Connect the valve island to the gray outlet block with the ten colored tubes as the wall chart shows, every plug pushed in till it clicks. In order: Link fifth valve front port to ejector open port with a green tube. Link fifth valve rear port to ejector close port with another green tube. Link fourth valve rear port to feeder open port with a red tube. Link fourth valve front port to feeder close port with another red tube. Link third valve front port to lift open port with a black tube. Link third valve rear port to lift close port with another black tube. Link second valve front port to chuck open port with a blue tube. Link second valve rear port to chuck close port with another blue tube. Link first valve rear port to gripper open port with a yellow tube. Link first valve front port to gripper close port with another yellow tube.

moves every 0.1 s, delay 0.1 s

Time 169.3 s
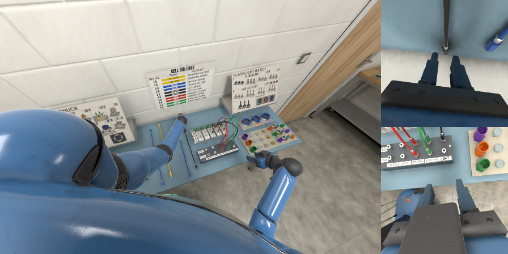C555 R590677324478582553592500539045e559653230 L479712424489571570401500485027e467640311 E522555

L500507499
hold
L500500500
L500500500500501500474
hold
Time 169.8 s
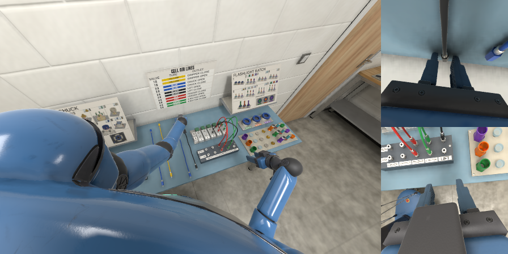C555 R590677324478582553592500539045e559653231 L479715425489571570401500485027e468638314 E522555

L500500500
hold
hold
hold
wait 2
L500492499
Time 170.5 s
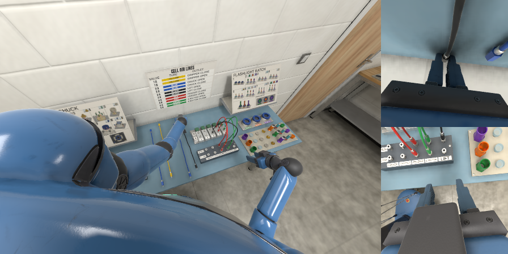C555 R590677324478582553592500539045e559653231 L479715425490571570401500486013e468638314 E522555

L501485497500499499500
L501482496500499498500
L500480497500498497500
L499478498500497496500
L498476499501496494500
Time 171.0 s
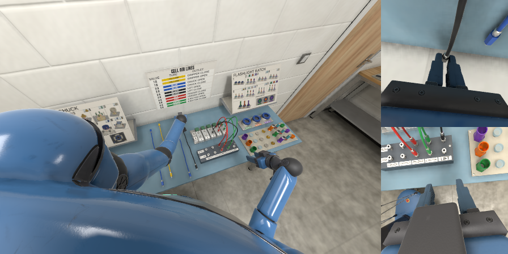C555 R590677324478582553592500539045e559653231 L480706423491571569402504483013e466642309 E522555

L498473499501495492500
L499470496501494492500
L500466493501495491500
L501463489501496489500
L501459487501497488500
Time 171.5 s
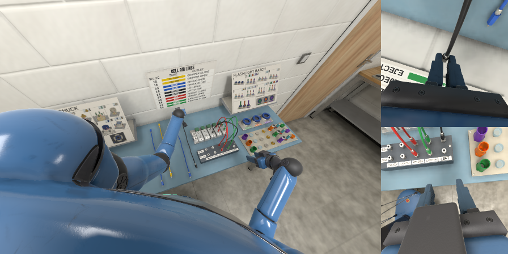C555 R590677324478582553592500539045e559653230 L479690420496571570405520474013e464645302 E522555

L501457485502496487500
L501455485502495485500
L500454485502494483500
L500456485502494483500
L501458486502494483500
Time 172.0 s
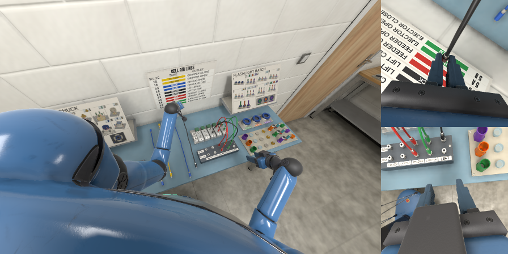C555 R590677324478582553592500539045e559653231 L480665412509568573417546467013e461648295 E522555

L501459485502494482500
L503458484502494482500
L506457481501496482500
L509457478500497481500
L512458476499498481500
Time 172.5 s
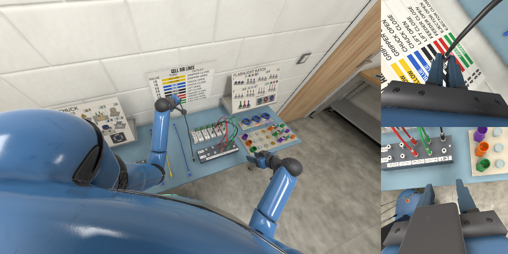C555 R590677324478582553592500539045e559653231 L482641402524560576441571462013e459650291 E522555

L516460475498500482500
L521463474497501483500
L525467474496501484500
L529472475494501485500
L532477476492501485500
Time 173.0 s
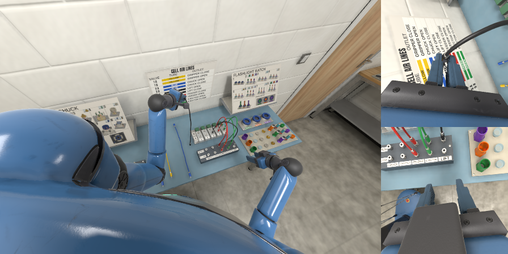C555 R590677324478582553592500539045e560653231 L493621388542553573467584458013e460649291 E522555

L535481477490501486500
L536484479489500487500
L538489481488499488500
L540492483488499489500
L543495484487498491500
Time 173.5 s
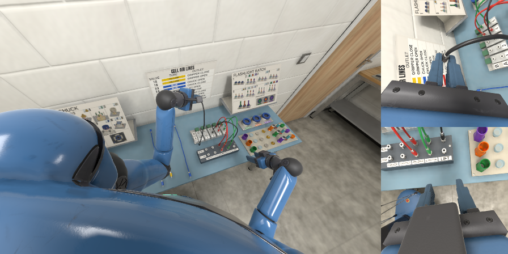C555 R590677324478582553592500539045e559653231 L513613376555555563488580441013e465647296 E522555

L546497485487497491500
L548500487487496492500
L550502488488495493500
L551503490489494493500
L549504493490493494500
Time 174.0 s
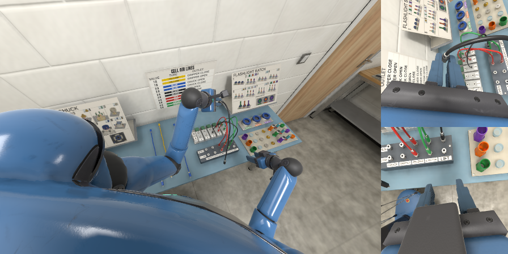C555 R590677324478582553592500539045e559653230 L539612368559560554505564423013e478644300 E522555

L544505493492493495500
L539504493494494496500
L532503492495496497500
L528503491496497497500
L526503493497496497500
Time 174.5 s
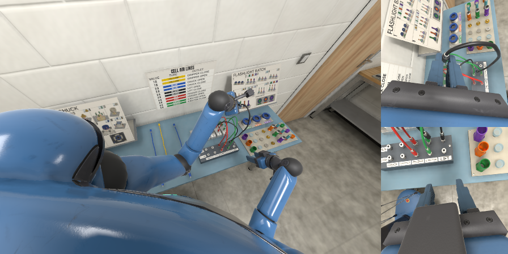C555 R590677324478582553592500539045e559653231 L561615364558563552518552416013e490640299 E522555

L526502497497496497500
L524503500498496497500
L520503502499496498500
L511501501499497499500
L503499500500499499500
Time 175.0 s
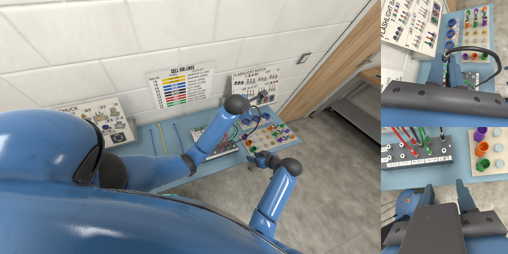C555 R590677324478582553592500539045e559653231 L574617364557563554527547416013e496637298 E522555

hold
hold
L499500500
hold
hold
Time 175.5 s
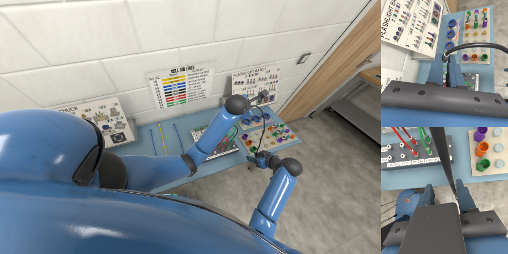C555 R590677324478582553592500539045e560653231 L575617364557562554528547416013e497637297 E522555

hold
hold
hold
hold
hold
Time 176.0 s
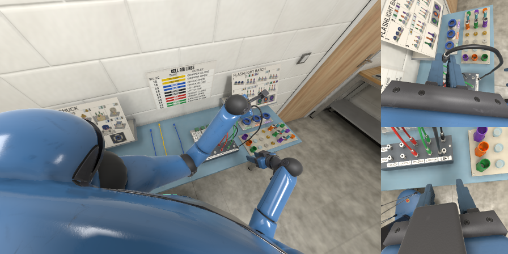C555 R590677324478582553592500539045e559653231 L575617364557562554528547416013e497637297 E522555

hold
hold
hold
hold
hold
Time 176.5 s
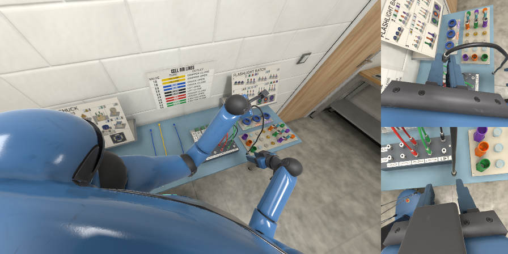C555 R590677324478582553592500539045e559653231 L575617364557562554528547416013e497637297 E522555

hold
hold
hold
hold
hold
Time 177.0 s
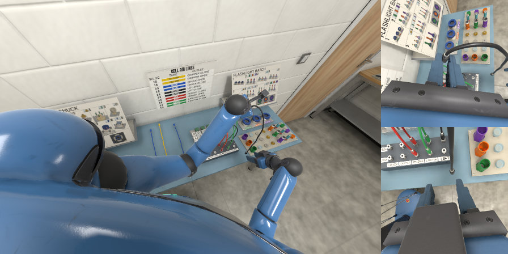C555 R590677324478582553592500539045e559653231 L575617364557562554528547416013e497637297 E522555

hold
hold
hold
hold
hold
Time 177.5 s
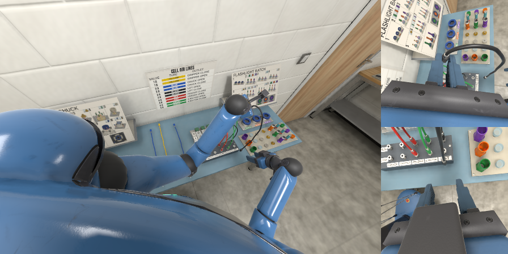C555 R590677324478582553592500539045e559653231 L575617364557562554528547416013e497637297 E522555

hold
hold
hold
hold
hold
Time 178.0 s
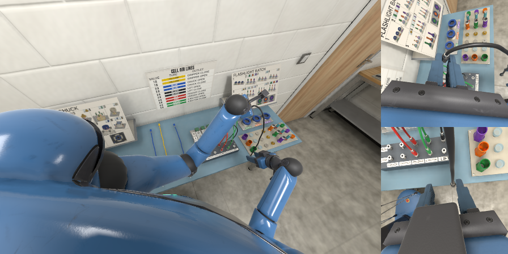C555 R590677324478582553592500539045e559653231 L575617364557562554528547416013e497637297 E522555

hold
hold
hold
hold
hold
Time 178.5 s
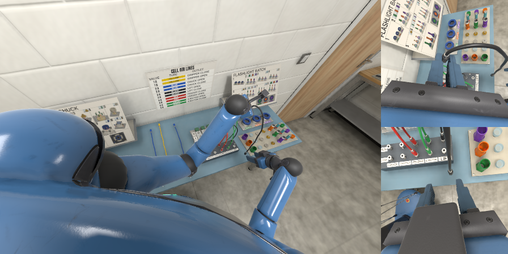C555 R590677324478582553592500539045e559653231 L575617364557562554528547416013e497637297 E522555

hold
hold
hold
hold
hold
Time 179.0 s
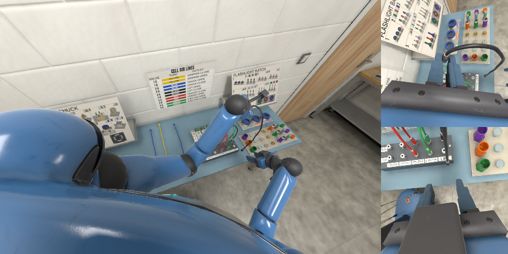C555 R590677324478582553592500539045e559653231 L575617364557562554528547416013e497637297 E522555

hold
hold
hold
hold
hold
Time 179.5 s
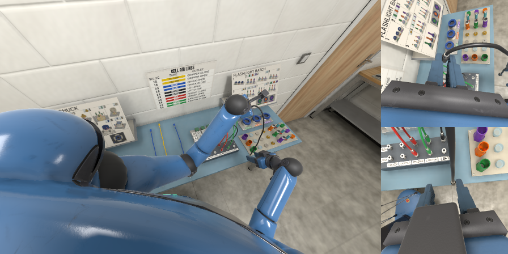C555 R590677324478582553592500539045e559653231 L575617364557562554528547416013e497637297 E522555

hold
hold
hold
hold
hold
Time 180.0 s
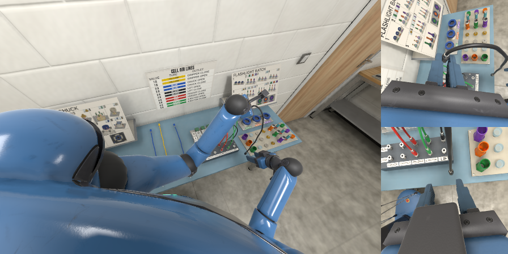C555 R590677324478582553592500539045e559653231 L575617364557562554528547416013e497637297 E522555

hold
hold
hold
hold
hold
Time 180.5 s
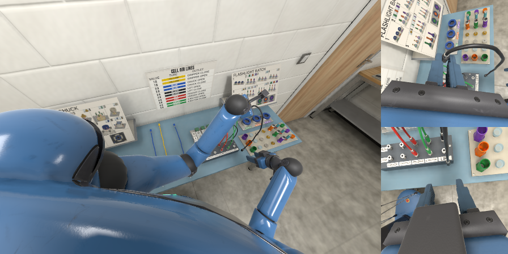C555 R590677324478582553592500539045e559653231 L575617364557562554528547416013e497637297 E522555

hold
hold
hold
hold
hold
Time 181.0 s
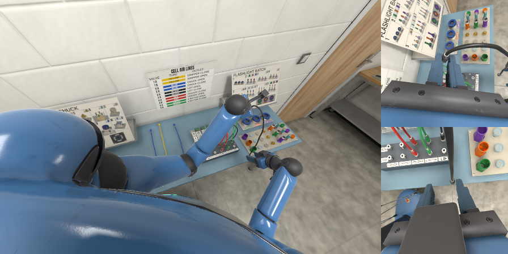C555 R590677324478582553592500539045e559653231 L575617364557562554528547416013e497637297 E522555

hold
hold
hold
hold
hold
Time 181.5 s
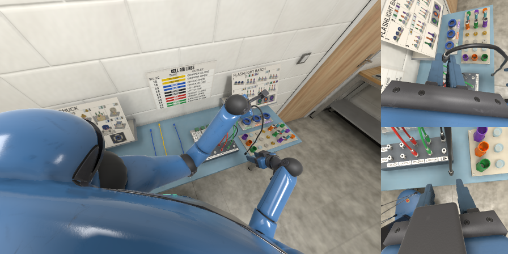C555 R590677324478582553592500539045e559653231 L575617364557562554528547416013e497637297 E522555

hold
hold
hold
hold
hold
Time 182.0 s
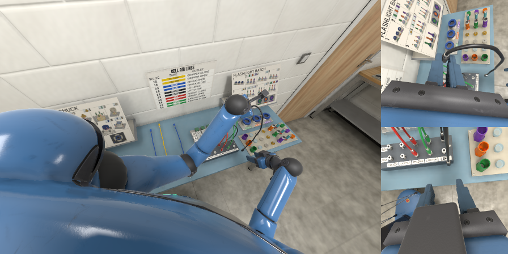C555 R590677324478582553592500539045e559653231 L575617364557562554528547416013e497637297 E522555

hold
hold
hold
hold
hold
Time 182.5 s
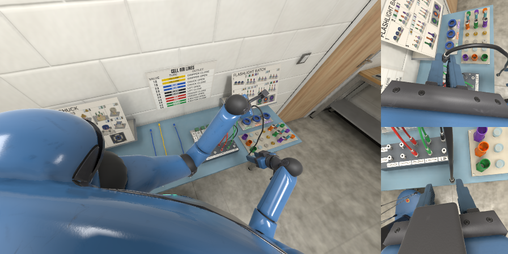C555 R590677324478582553592500539045e559653231 L575617364557562554528547416013e497637297 E522555

hold
hold
hold
hold
hold
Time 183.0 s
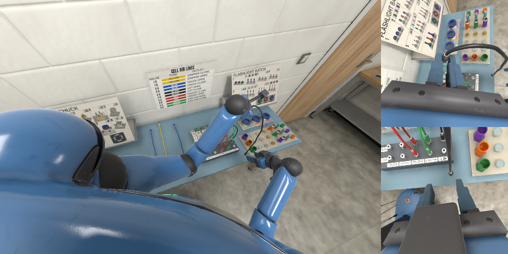C555 R590677324478582553592500539045e559653231 L575617364557562554528547416013e497637297 E522555

hold
hold
hold
hold
hold
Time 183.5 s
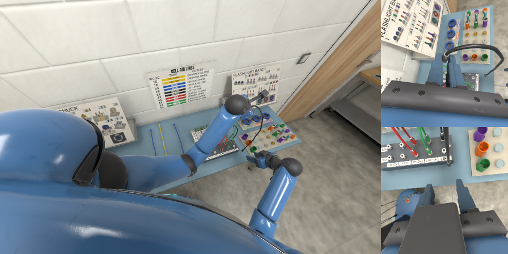C555 R590677324478582553592500539045e559653231 L575617364557562554528547416013e497637297 E522555

hold
hold
hold
hold
hold
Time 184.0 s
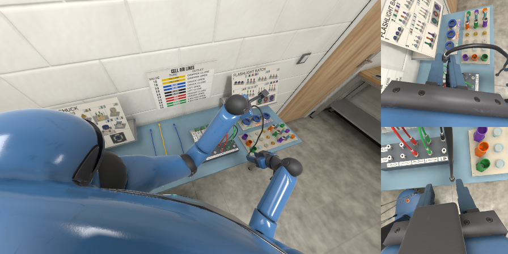C555 R590677324478582553592500539045e559653231 L575617364557562554528547416013e497637297 E522555

hold
hold
hold
hold
hold
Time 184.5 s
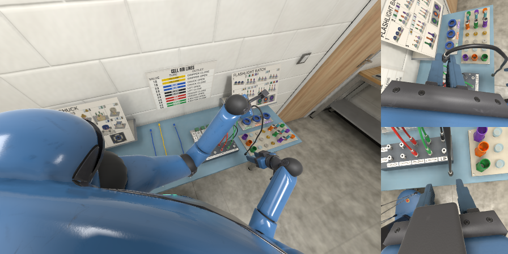C555 R590677324478582553592500539045e559653231 L575617364557562554528547416013e497637297 E522555

hold
hold
hold
hold
hold
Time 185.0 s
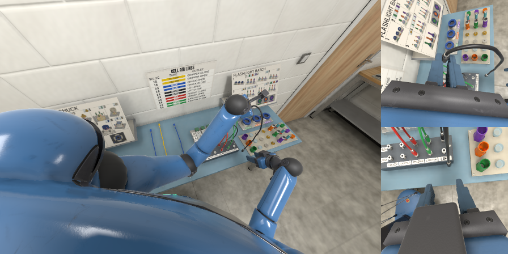C555 R590677324478582553592500539045e559653231 L575617364557562554528547416013e497637297 E522555

hold
hold
hold
hold
hold
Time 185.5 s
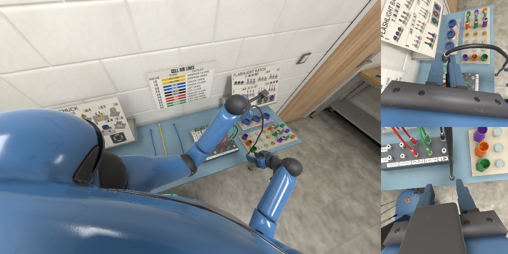C555 R590677324478582553592500539045e559653231 L575617364557562554528547416013e497637297 E522555

hold
hold
hold
hold
hold
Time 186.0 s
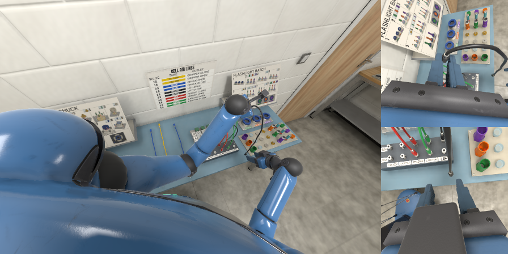C555 R590677324478582553592500539045e559653231 L575617364557562554528547416013e497637297 E522555

hold
hold
hold
hold
hold
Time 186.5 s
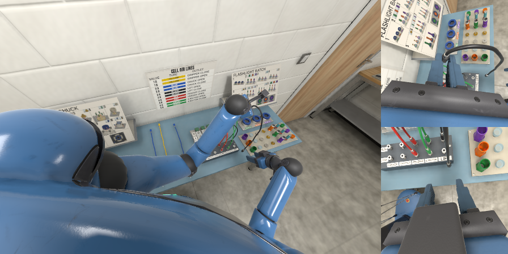C555 R590677324478582553592500539045e559653231 L575617364557562554528547416013e497637297 E522555

hold
hold
hold
hold
hold
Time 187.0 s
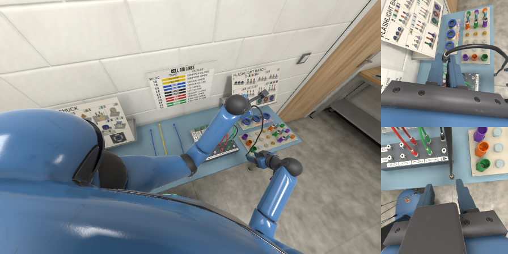C555 R590677324478582553592500539045e559653231 L575617364557562554528547416013e497637297 E522555

hold
hold
hold
hold
hold
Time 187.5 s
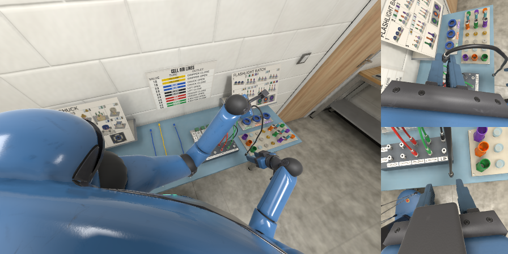C555 R590677324478582553592500539045e559653231 L575617364557562554528547416013e497637297 E522555

hold
hold
hold
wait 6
R500501501
R501505504
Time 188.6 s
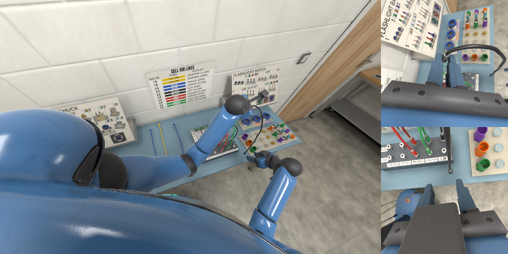C555 R590677324478582553592500539045e559653231 L575617364557562554528547416013e497637297 E522555

R502515512
R502524521
R500528523
R498527520501500499500
R497520514
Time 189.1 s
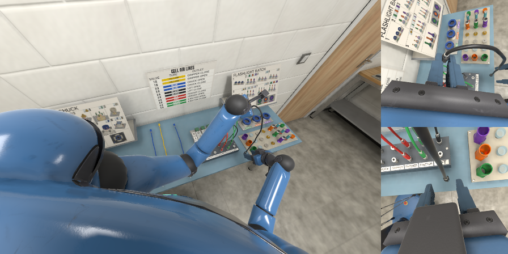C555 R590687332477582553592500539045e562653235 L575617364557562554528547416013e497637297 E522555

R497513508500500499460
R498506504500500500460
R500502502500500500460
hold
R500500500500500500466
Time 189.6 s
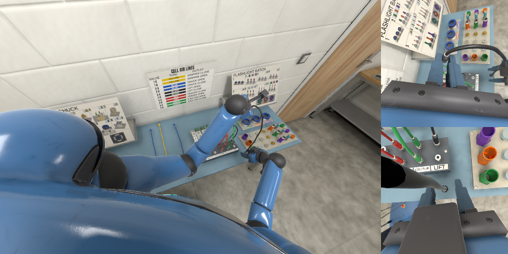C555 R589693337478582553592499539034e562652237 L575617364557562554528547416013e497637298 E522555

hold
hold
hold
hold
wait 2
R498500502 L492509503497501499500
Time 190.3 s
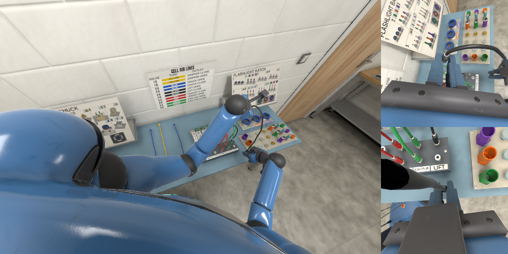C555 R589693337478582553592499539012e562652237 L575617364557562554528547416013e497637297 E522555

R497500504 L483519507495501499500
R496499506 L476527511494501499500
R495499507 L471531513492501498500
R494499507 L469535513491502498500
R494500507 L469536513492502498500
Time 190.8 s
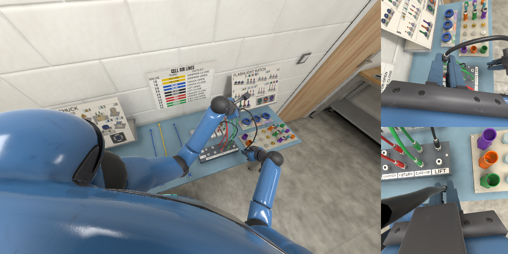C555 R587693339478582553592499539012e563652238 L563630369560566545527537411013e487641297 E522555

R495500507501500501500 L469536513492501498500
R495500508 L469536512492500498500
R494500509 L470537512492500498500
R494500509 L471538513493499498500
R493500509 L473539514493499497500
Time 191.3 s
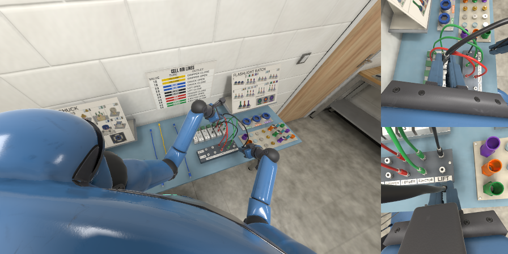C555 R584694344477581554592500539012e563652240 L546651376563570534527521406013e474646295 E522555

R493500509 L474540513493499497500
R495501508 L474539513493498497500
R496502508 L474540512493498497500
R496503508 L476540512494498497500
R497503507 L479541512495498496500
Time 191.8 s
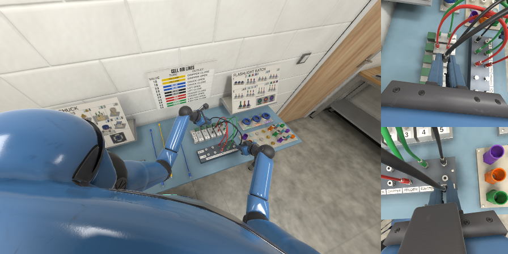C555 R581694349477581554592500539012e564651244 L532673383567570526530507405013e467648294 E522555

R497503506 L489542512496498496500
R497503506 L501542511497499497500
R498503506 L508536508
R499502505 L510527506499499500500
L507515503
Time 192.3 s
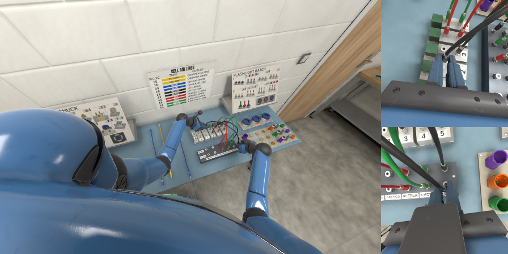C555 R580696353477581554592500539012e564650246 L530695389570568523532499405013e466646299 E522555

R500500500
hold
hold
hold
hold
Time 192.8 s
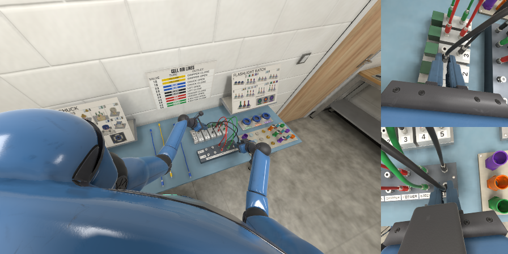C555 R580697353477581554592500539012e564650247 L531697390570568523533499406013e467646301 E522555

R499501502 L504500501
R498503504 L508501502
R498505504 L514503504500501500500
R498506503 L518504506
R499505502 L514504506
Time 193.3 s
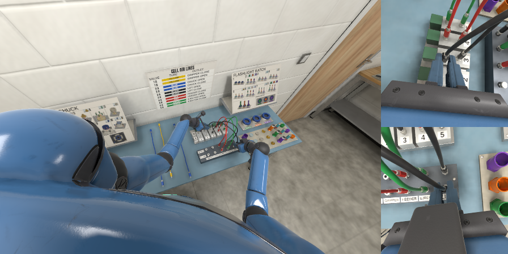C555 R579698354477581554592500539012e564650248 L536699391570568523532499405013e468644303 E522555

R500503501501500501500 L508504503
L504504501
R499501499500500500500 L502503500
R499503499 L500504500
R500506499 L500505500
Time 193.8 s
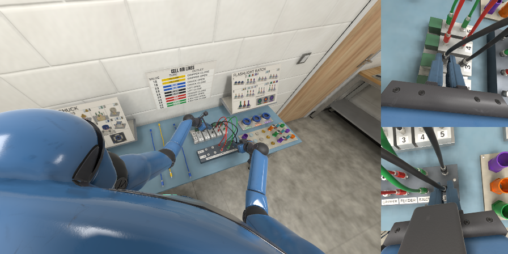C555 R579700355477581554592500539012e564650248 L539701392570568523532499405013e471642306 E522555

R500507500 L500507500500500500500
R499509501 L500509500
R499511501 L500511500
R499513502 L500513500
L500513500499500501500
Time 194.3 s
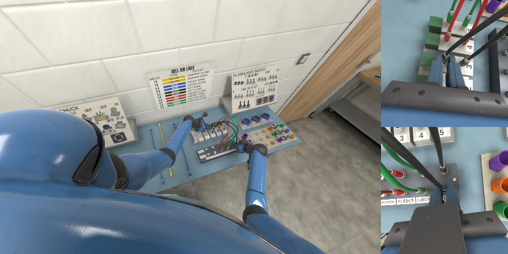C555 R579702356477580555592499539011e565650250 L539703394571566524532500405013e472642309 E522555

hold
hold
hold
R499503501 L500503500499500501500
R500499500500500500500 L500499500500501500500
R500498500 L500498499
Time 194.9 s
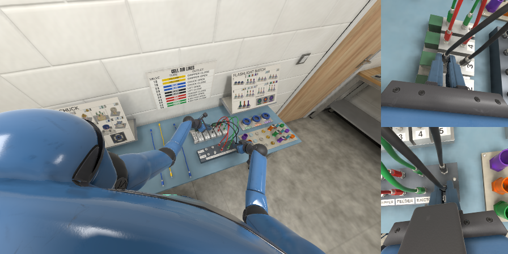C555 R579703356477580555592500539011e565650249 L539704393571566524532500405013e471642308 E522555

hold
hold
R500499500 L500499500
R500500500500500501515 L500500500500501500514
hold
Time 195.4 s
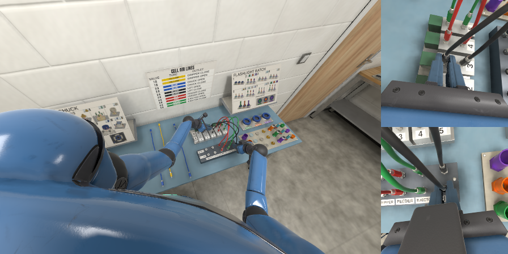C555 R579703355477581555592500539011e564650248 L539704392571566523531500405013e471642307 E522555

L500500500500500499500
hold
hold
hold
R500498499 L499499499
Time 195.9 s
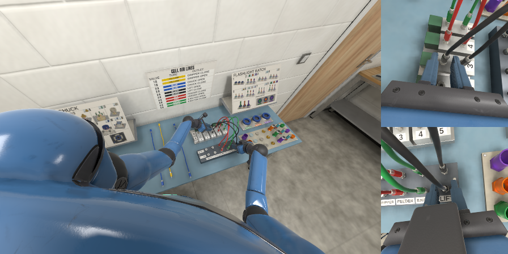C555 R579703355476580555592500539026e565650248 L539704393572566523531500405027e471642307 E522555

R502493495 L493494497
R504486490 L487488496
R505479485 L481482494
R505475481500500500519 L476480492501501501500
R500475476 L471485492503504505500
